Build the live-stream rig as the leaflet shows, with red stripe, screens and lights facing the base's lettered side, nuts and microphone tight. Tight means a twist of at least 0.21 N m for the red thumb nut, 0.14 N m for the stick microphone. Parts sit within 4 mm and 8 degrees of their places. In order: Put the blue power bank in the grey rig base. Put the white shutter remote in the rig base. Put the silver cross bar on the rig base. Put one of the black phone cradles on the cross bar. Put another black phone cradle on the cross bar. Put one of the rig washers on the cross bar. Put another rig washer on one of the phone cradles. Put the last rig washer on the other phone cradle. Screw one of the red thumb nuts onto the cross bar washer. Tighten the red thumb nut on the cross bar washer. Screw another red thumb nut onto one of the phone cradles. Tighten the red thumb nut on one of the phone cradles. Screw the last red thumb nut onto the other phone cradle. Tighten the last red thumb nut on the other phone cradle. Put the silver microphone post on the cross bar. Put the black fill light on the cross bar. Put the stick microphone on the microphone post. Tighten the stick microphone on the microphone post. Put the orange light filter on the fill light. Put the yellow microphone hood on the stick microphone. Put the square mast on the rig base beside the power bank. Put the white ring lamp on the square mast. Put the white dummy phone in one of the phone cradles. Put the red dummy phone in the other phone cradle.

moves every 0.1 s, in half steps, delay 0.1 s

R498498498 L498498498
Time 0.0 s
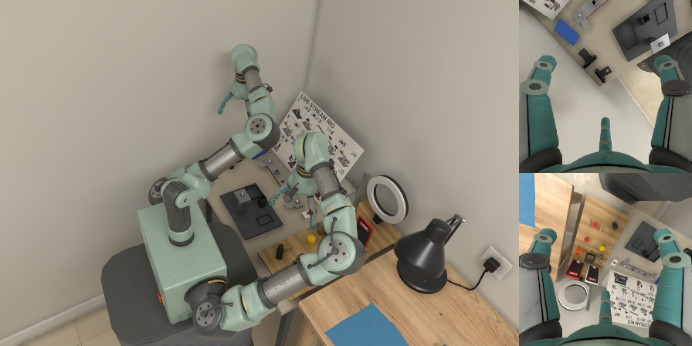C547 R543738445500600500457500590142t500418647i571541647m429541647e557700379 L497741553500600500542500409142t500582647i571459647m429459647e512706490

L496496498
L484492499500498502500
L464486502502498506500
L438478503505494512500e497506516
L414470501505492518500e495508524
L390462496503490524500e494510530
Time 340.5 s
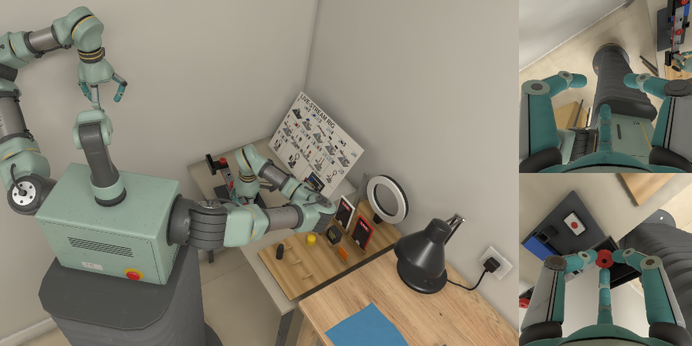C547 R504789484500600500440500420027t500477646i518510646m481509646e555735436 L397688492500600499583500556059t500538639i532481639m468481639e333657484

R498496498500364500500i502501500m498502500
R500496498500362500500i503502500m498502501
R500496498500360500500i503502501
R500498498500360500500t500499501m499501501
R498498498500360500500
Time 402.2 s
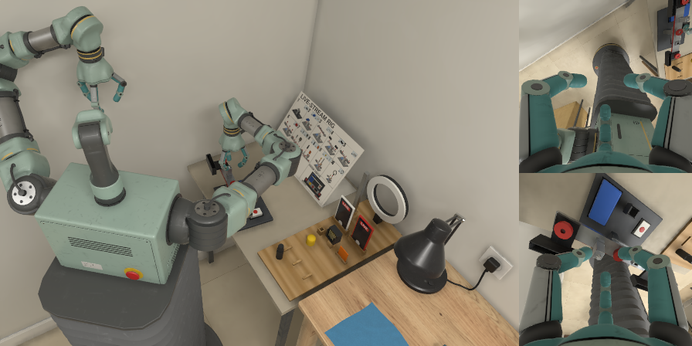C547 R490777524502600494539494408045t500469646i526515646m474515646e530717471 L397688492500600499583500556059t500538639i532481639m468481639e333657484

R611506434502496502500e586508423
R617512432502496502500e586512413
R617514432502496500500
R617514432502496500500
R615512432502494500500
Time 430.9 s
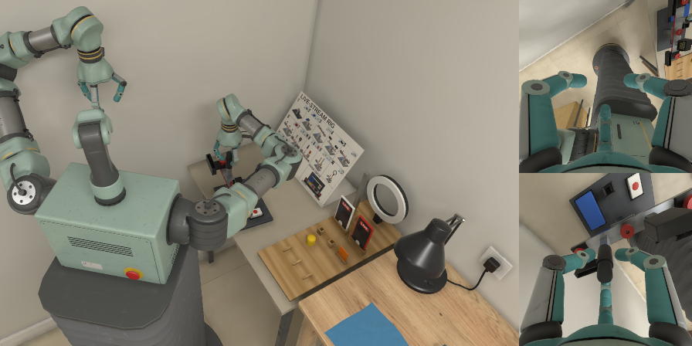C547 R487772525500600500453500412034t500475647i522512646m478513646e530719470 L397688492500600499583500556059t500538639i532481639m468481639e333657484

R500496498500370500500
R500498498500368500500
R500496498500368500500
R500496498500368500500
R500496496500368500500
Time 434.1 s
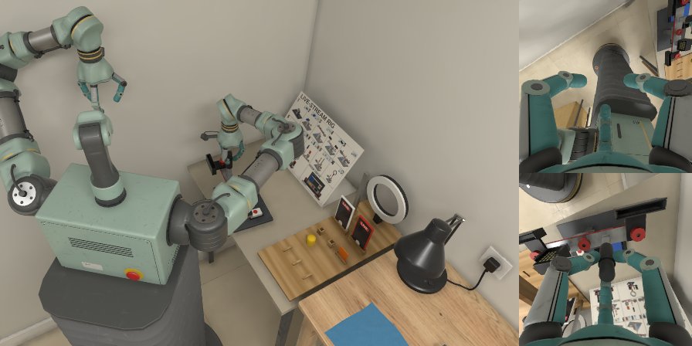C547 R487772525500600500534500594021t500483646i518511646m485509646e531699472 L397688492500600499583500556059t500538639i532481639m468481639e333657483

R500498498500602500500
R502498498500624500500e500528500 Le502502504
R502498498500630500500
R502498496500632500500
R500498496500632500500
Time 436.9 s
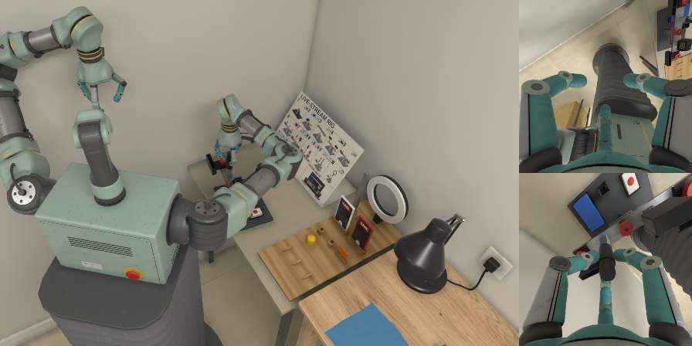C547 R487772525500600500436500423025t500481647i520511647m483510646e531719470 L397688492500600499583500556059t500538639i532481639m468481639e333657484

Rt500494500i503502500m496502500
Ri501501500
Rm498501500
hold
R500496498500494500500e494506502
R500496498500458500500
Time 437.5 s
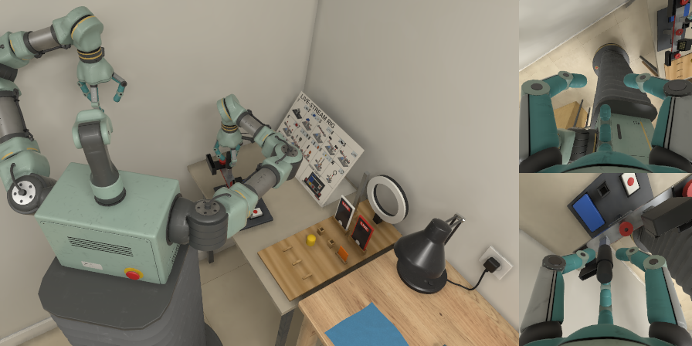C547 R487772525500600500436500423035t500474647i523513647m479513646e531719470 L397688492500600499583500556059t500538639i532481639m468481639e333657484

R500498498500416500500
R500498498502384500500
R500496498500372500500
R500496496500368500500
R500496498500368500500
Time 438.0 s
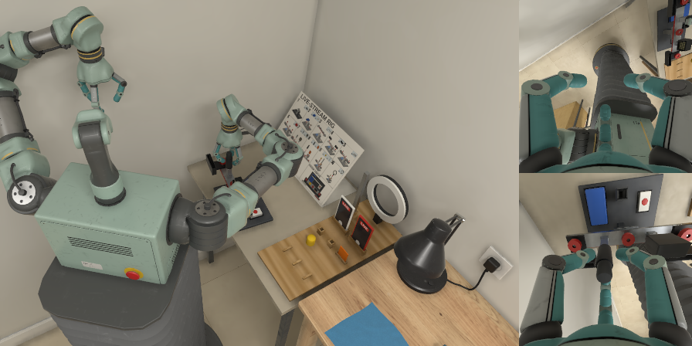C547 R487772525500600500488500401035t500474647i523513647m479513646e531715470 L397688492500600499583500556059t500538639i532481639m468481639e333657484

R502498498500368500500e498480504
R500498498500368502500
R500498496500368502500
R500498496500368500500
R500496498500368500500
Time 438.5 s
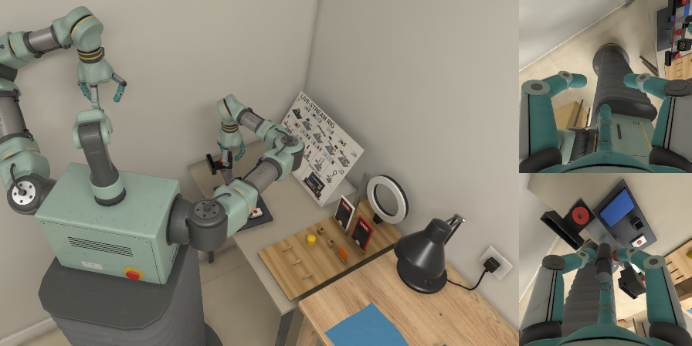C547 R487772525500600500575500434035t500474647i523513647m479513646e532710471 L397688492500600499583500556059t500538639i532481639m468481639e333657484

R500496498500368500500
R500496498500368502500
R500498496500368502500
R500496496500368500500
R500496498500368500500
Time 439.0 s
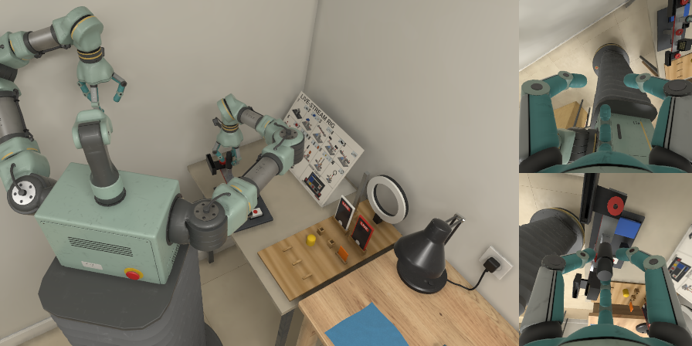C547 R487772525500600500597500524035t500474647i523513647m479513646e532703471 L397688492500600499583500556059t500538639i532481639m468481639e333657484

R500496498500368500500
R500498498500374500500e492488504
R500498496500410500500
hold
hold
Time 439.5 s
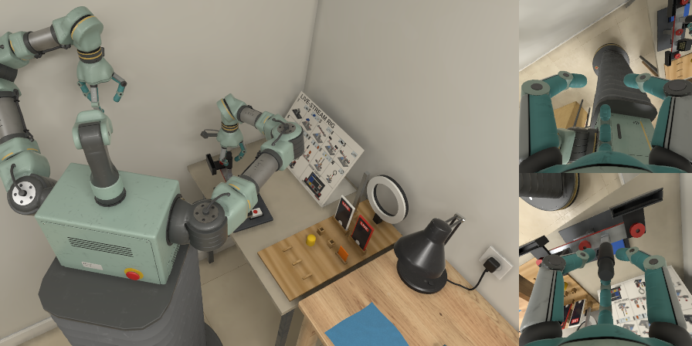C547 R487772525500600500541500591035t500474647i523513647m479513646e531699472 L397688492500600499583500556059t500538639i532481639m468481639e333657484

Rt500504500i496498500m503498500
Rt500505500i495497500
R500498498t500505500i495497500m503498500
Rt500505500i495497500m504498500
Rt500505500i495497500m504498501
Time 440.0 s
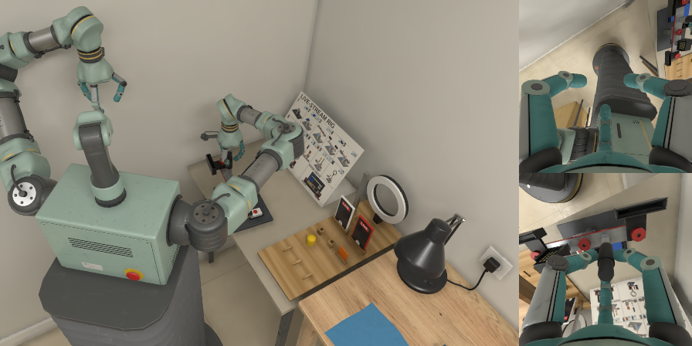C547 R487772525500600500534500594027t500479647i519511647m481511646e531699472 L397688492500600499583500556059t500538639i532481639m468481639e333657483

Rt500501500i499499500
Rt500502499i497498498m501499499
Rt500506497i491495495m506496496
Rt500510495i487492493m510494494
Rt500509496i489493494m509495495
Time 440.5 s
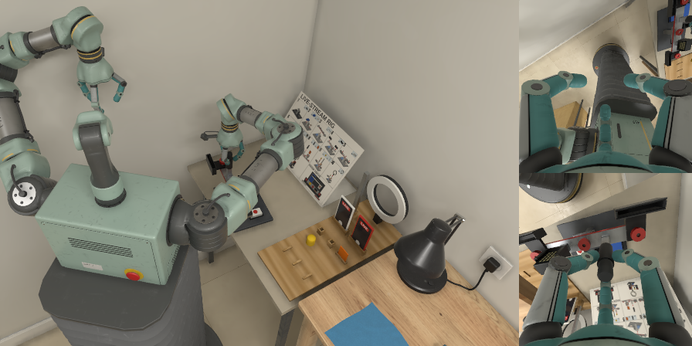C547 R487772525500600499534500594022t500481647i517510647m483510647e531699472 L397688492500600499583500556059t500538639i532481639m468481639e333657483

Ri490493495
Rt500508497
R500496498500506500500
R500496498500542500500
R500496498500584500500
R500498496502616500500
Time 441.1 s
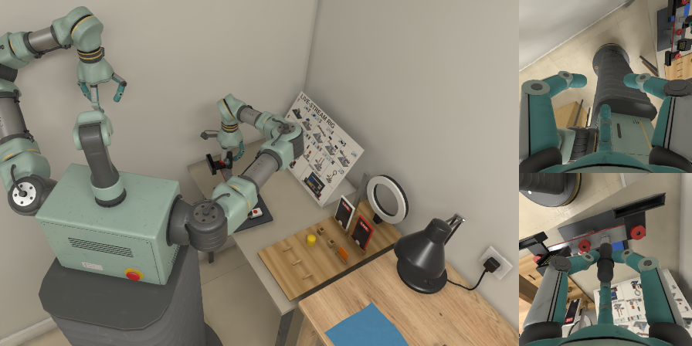C547 R486772525500600499546501589021t500482646i516509647m484510646e531699472 L397688492500600499583500556059t500538639i532481639m468481639e333657483

R502498496502628500500
R502498496500632500500
R502496496500632500500e496530502
R500498498500632500500
R500498498500632500500
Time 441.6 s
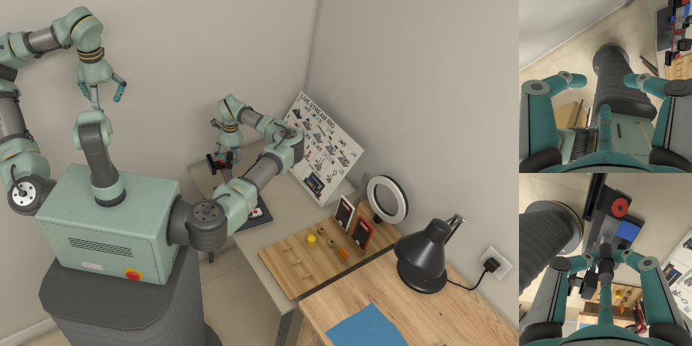C547 R487772525500600500599500517021t500482646i517509647m484510646e532703471 L397688492500600499583500556059t500538639i532481639m468481639e333657483

R500498498500632500500
R500498496500634500500
R500498496500634498500
R500498496500632498500t500509496i487493494m509493495
R500498496500632498500t500510496i486493493m510493495
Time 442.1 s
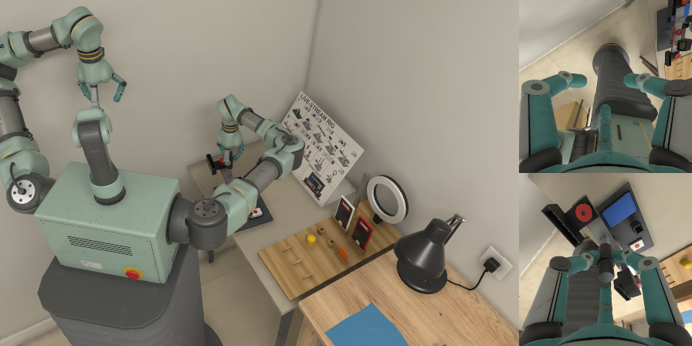C547 R487772525500600500569500428021t500482646i517509647m484510646e532709470 L397688492500600499583500556059t500538639i532481639m468481639e333657484

R500498496500632500500t500511495i484492492m512492494e494532500
R500498496500632500500t500508497i489494495m508495496
R500498496500632500500
R502496498500632500500t500509496i488493494m509494495
R500496498500626500500t500508497i489494495m508494497e486534503
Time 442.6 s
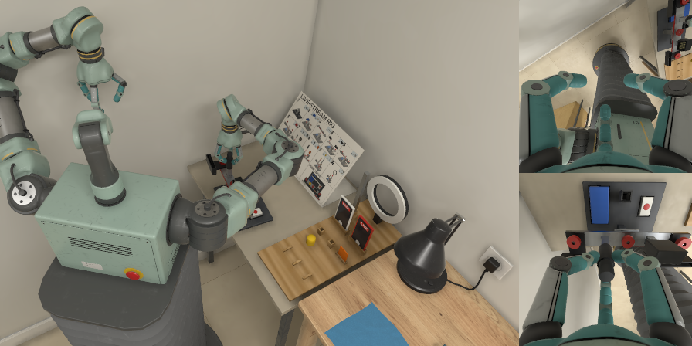C547 R487772525500600500480500402021t500482646i516510647m484509646e532715470 L397688492500600499583500556059t500538639i532481639m468481639e333657484

R500498498500590500500i488493494m508494496
Ri489494495
Rm508495496
hold
hold
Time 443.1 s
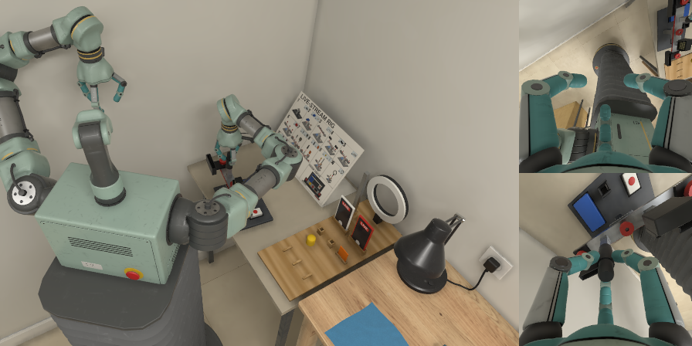C547 R487772525500600500436500423021t500482647i516510647m484509646e531720470 L397688492500600499583500556059t500538639i532481639m468481639e333657484

Rt500506497i491495496m506496497
Rt500502499i497498499m502499499
Rt500499500i501500500m499500500
Rt500498500i502501500m498501500
Rt500497500i503502500m497502500
R502498496500502500500t500496500i504502500m496502500
Rt500495500i504502499m496502500
Rm497502500
R500496498
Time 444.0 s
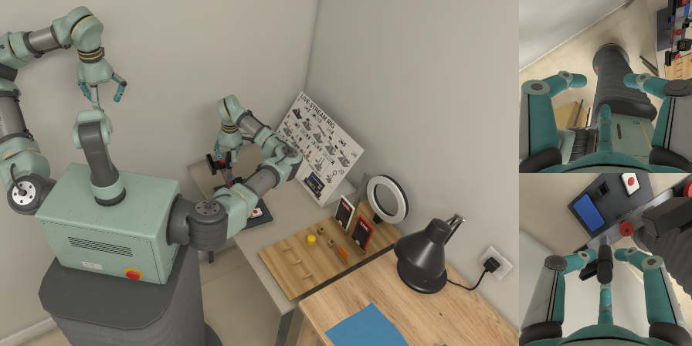C547 R487772525500600500436500424033t500475647i521512647m479512646e531720470 L397688492500600499583500556059t500538639i532481639m468481639e333657484

Rm499500500
R500496498500492500500
R500496498500456500500
R500498498500416500500
R500496498500384500500
R500496496500372500500
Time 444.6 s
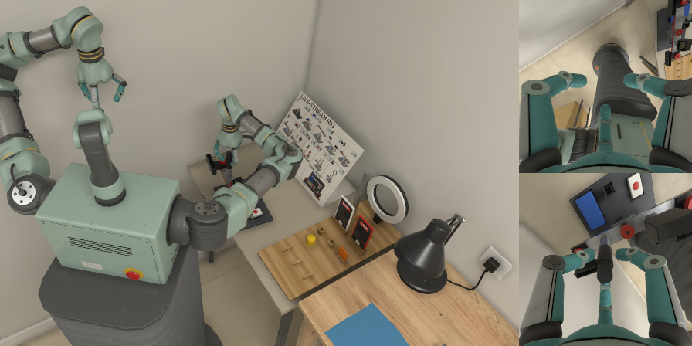C547 R487772525500600500453500412035t500474647i522513646m478513646e531718470 L397688492500600499583500556059t500538639i532481639m468481639e333657484

R500496496502368500500
R500498496502368500500
R500498498500368500500e498478504
R500498498500368500500
R500498498500368500500
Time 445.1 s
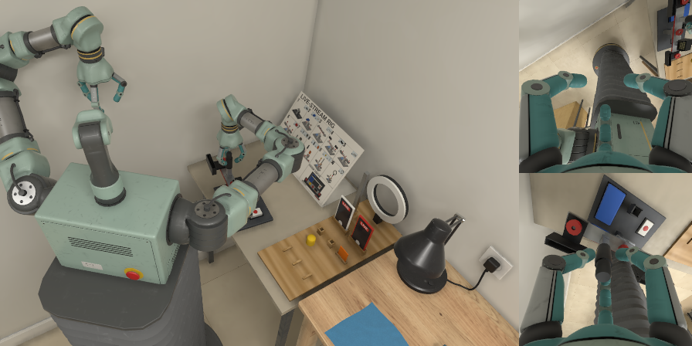C547 R487772525500600500544500410035t500474647i522513646m478513646e532711470 L397688492500600499583500556059t500538639i532481639m468481639e333657484

R500496498500368500500
R500496498500368500500
R500496498500368500500
R500498496500368500500
R500496496500368500500
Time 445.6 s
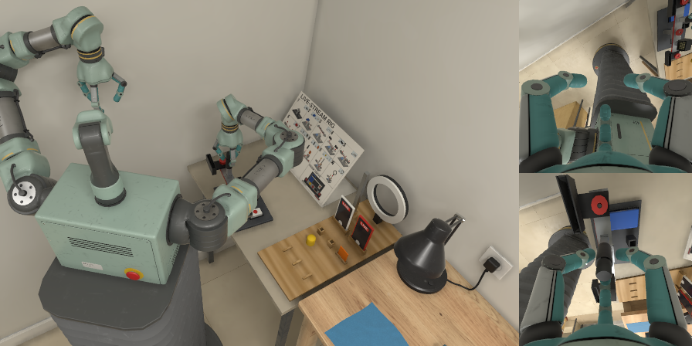C547 R487772525500600500599500486035t500474647i522513646m478513646e532705471 L397688492500600499583500556059t500538639i532481639m468481639e333657484

R500498496500368500500
R500496498500368502500e494484504
R500498498500368500500
R500496498500374500500
R500498498500410500500
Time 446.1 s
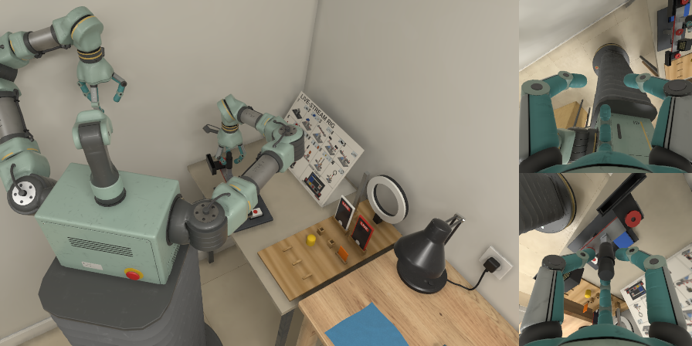C547 R487772525500600500568500573035t500474647i522513646m478513646e532701471 L397688492500600499583500556059t500538639i532481639m468481639e333657484

hold
hold
Rt500505500i497498500m503499500
R500496496500500500500i496498500m504498500
Rt500505500
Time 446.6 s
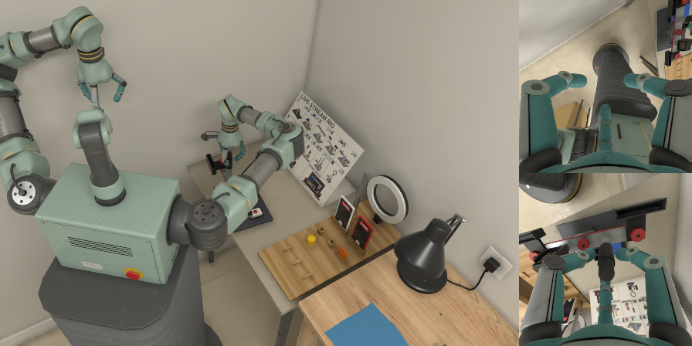C547 R487772525500600500534500594034t500475647i522512646m478512646e531699472 L397688492500600499583500556059t500538639i532481639m468481639e333657484

Rt500505500i496498500m504498500
Rt500505500i496498500m504498500
Rt500505500i499499500
Rt500500499i501500500m504498501
Rt500504498i494496497m504497498
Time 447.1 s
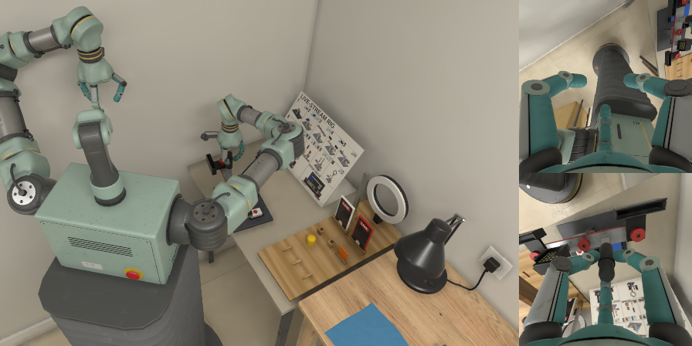C547 R487772525500600500534500594023t500482647i518511647m483510647e531699472 L397688492500600499583500556059t500538639i532481639m468481639e333657484

Rt500508496i489493495m508495495
Rt500509496i488493495m508495495
hold
hold
R500498498500506500500i490494495
R500498498500542500500
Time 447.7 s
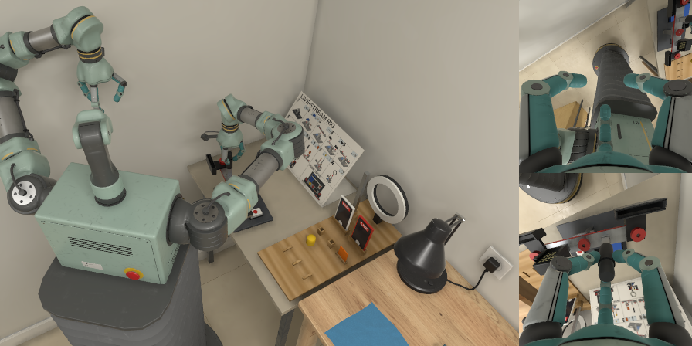C547 R487772525500600500534500594021t500483646i517510646m484509646e531699472 L397688492500600499583500556059t500538639i532481639m468481639e333657484

R500498498500584500500
R502498496500616500500
R502498496500628500500e500528500
R502498496500632500500
R500498498500632500500
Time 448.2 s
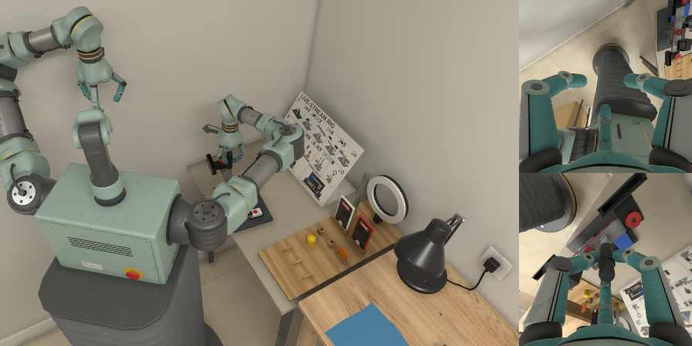C547 R487772525499600500579500561021t500483646i517510646m485509646e532701471 L397688492500600499583500556059t500538639i532481639m468481639e333657484

R500498498500634500500
R500498498500632498500
R502498498500632500500
R502498496500632500500e496532500
R502498496500634500500
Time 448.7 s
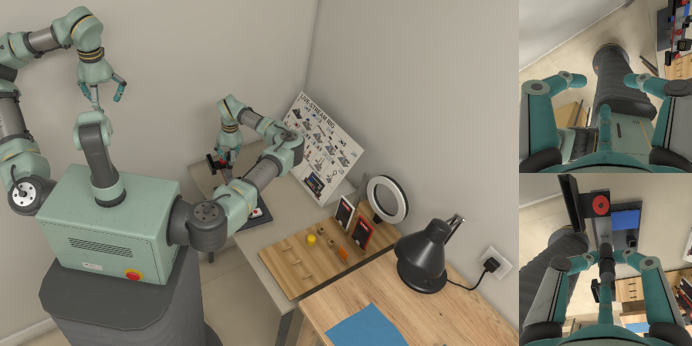C547 R486772525500600500595500469021t500483646i517510646m485509646e532706471 L397688492500600499583500556059t500538639i532481639m468481639e333657483

R500498496500634500500
R500498498500632500500t500509497i488493495m509494495
R500498498500632498500t500510496i487493494m511493494
R500498496500632498500t500508497i490494495m508495496
R500498496500632500500e488536503
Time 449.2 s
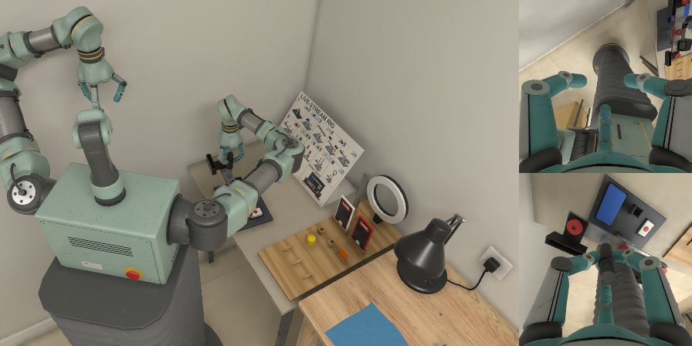C547 R487772525500600500528500404021t500483647i517510647m485509646e532712470 L397688492500600499583500556059t500538639i532481639m468481639e333657484

R500498496500632500500t500509496i488493494m509494495
R500498496500626500500t500508497i489494495m507495496
R500498496500590500500m508494496
R500498496500548500500m507495496
hold
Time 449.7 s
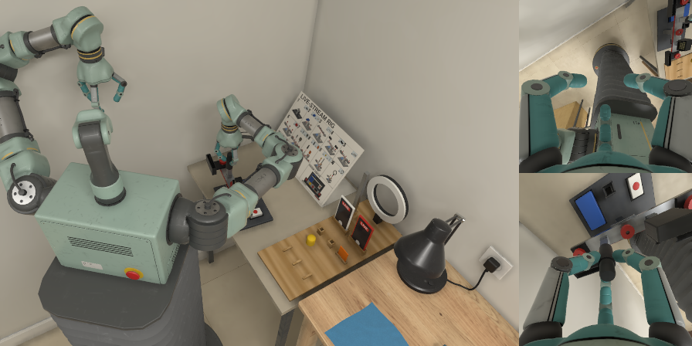C547 R487772525500600500441500419021t500483647i517510647m485509646e531719470 L397688492500600499583500556059t500538639i532481639m468481639e333657484

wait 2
Rt500506497i492495496m506496497
Rt500502499i497498499m502499499
Rt500499500i501500500m499500500
Rt500498500i502501500m498501500
Rt500497500i503502500m497502500
Rt500496500i504502500m496502500
Rt500494500m495503500
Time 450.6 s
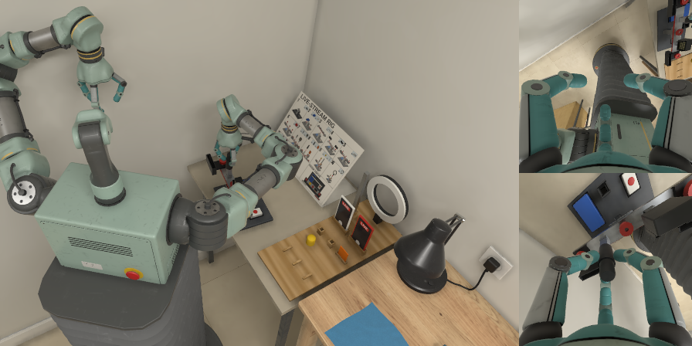C547 R487772525500600500436500423026t500480647i519512647m482511646e531719470 L397688492500600499583500556059t500538639i532481639m468481639e333657484

Ri501501500
Rm499501501
hold
R500498498500492500500
R500498498500458500500
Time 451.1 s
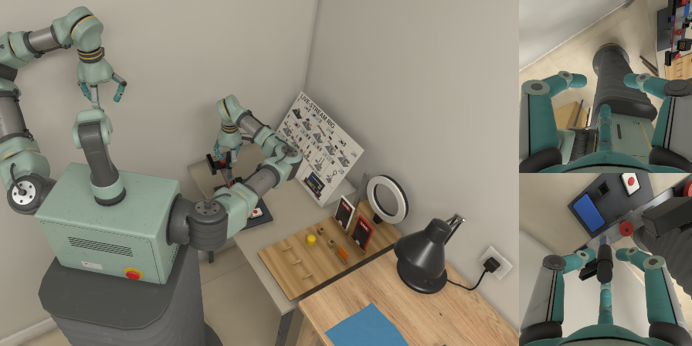C547 R487772525500600500436500423035t500475647i522513647m478513647e531719470 L397688492500600499583500556059t500538639i532481639m468481639e333657484

R500496498500416500500
R500496498500384500500
R502496498500372500500
R500498498500368500500
R500498496500368500500e498480504
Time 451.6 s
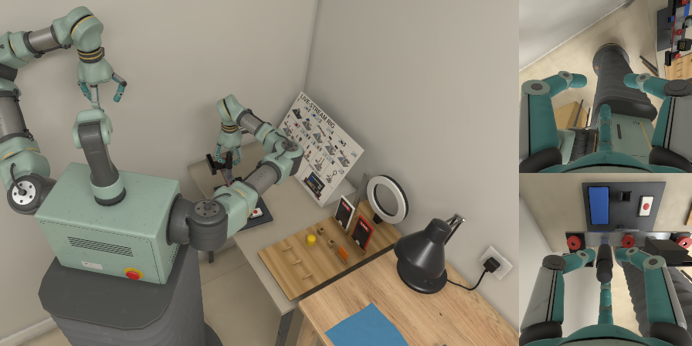C547 R487772525500600500497500400035t500475647i522513647m478513647e531715470 L397688492500600499583500556059t500538639i532481639m468481639e333657484

R500496496500368500500
R500496496500368500500
R500496498500368502500
R500498498500368502500
R500498498500368500500
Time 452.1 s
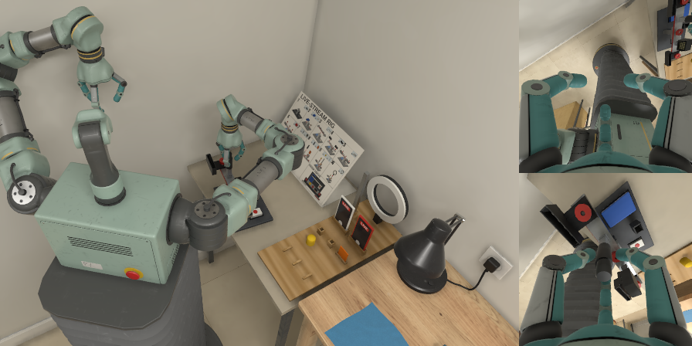C547 R487772525500600500581500441035t500475647i522513647m478513647e532709471 L397688492500600499583500556059t500538639i532481639m468481639e333657484

R500498498500368500500
R500496498500368500500
R500496498500368500500
R500496496500368500500
R500498496500368500500e494486504
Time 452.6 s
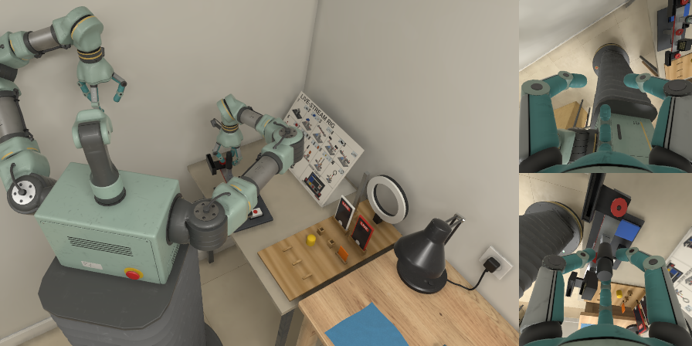C547 R487772525500600500594500534035t500475647i522513647m478513647e532703471 L397688492500600499583500556059t500538639i532481639m468481639e333657484

R500498496500368502500
R500498498500374502500
R502496498500410500500
hold
hold
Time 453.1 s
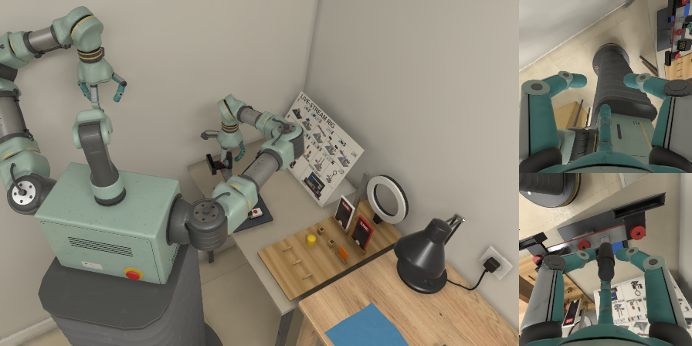C547 R487772525500600500537500593035t500475647i522513647m478513647e531699472 L397688492500600499583500556059t500538639i532481639m468481639e333657484

Rt500505500i496497500m504497500
Ri495497500m505497500
Rt500505500i495497500m505497500
Rt500505500i495497500m505497500
Rt500506500i499499500m505497500
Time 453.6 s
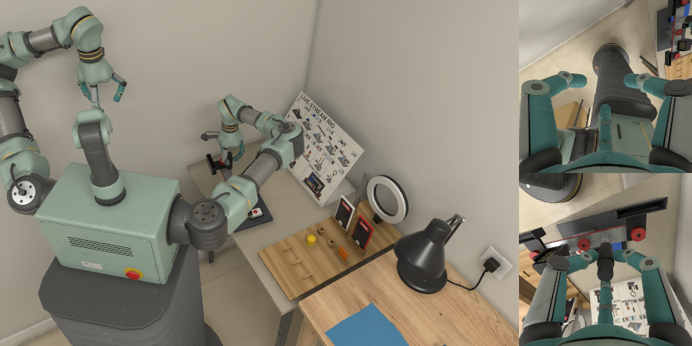C547 R487772525500600500534500594025t500480647i518511647m483510647e531699472 L397688492500600499583500556059t500538639i532481639m468481639e333657484

Rt500500499i499499499m503498499
Rt500504497i492495496m506496496
Rt500508496i487492494m510494494
hold
Rt500509497
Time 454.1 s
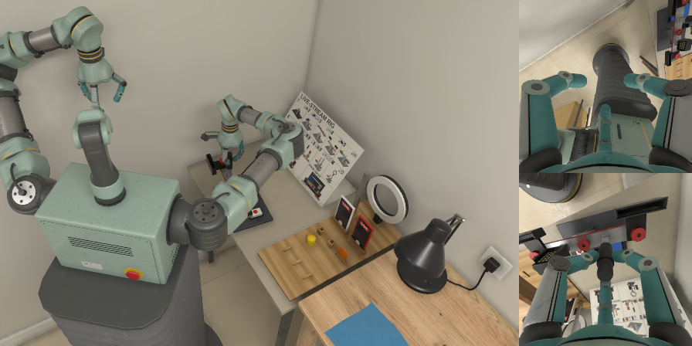C547 R487772525500600500534500594021t500481646i517510647m485508646e531699472 L397688492500600499583500556059t500538639i532481639m468481639e333657484

R500496496500506500500
R500496496500542500500
R500498496500584500500
R500498498500616500500
R500498498500628500500
